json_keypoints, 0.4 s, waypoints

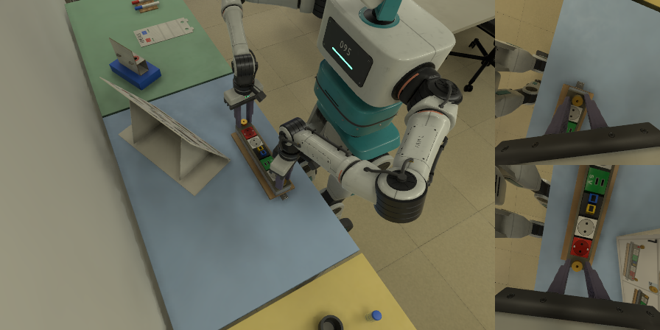R 385 -147 75, 0 0 -100, 99 14 0, 34. L 368 138 76, 1 0 -100, 86 51 0, 34. Base. Camera 675 532 947, -22 -48 -85, -91 40 1
{"right": {"points": [384.9, -146.4, 195.0, 358.3, -150.4, 75.0, 412.0, -143.0, 75.1]}, "left": {"points": [367.4, 138.1, 195.6, 391.4, 152.0, 75.7, 344.7, 124.1, 75.5]}, "base": [0.0, 0.0, 0.000]}

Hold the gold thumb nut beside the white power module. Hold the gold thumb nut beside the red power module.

{"right": {"points": [385.3, -146.6, 194.7, 365.9, -164.1, 74.5, 405.7, -127.4, 74.9]}, "left": {"points": [368.5, 137.1, 193.5, 380.2, 162.2, 73.6, 357.8, 112.6, 73.4]}}
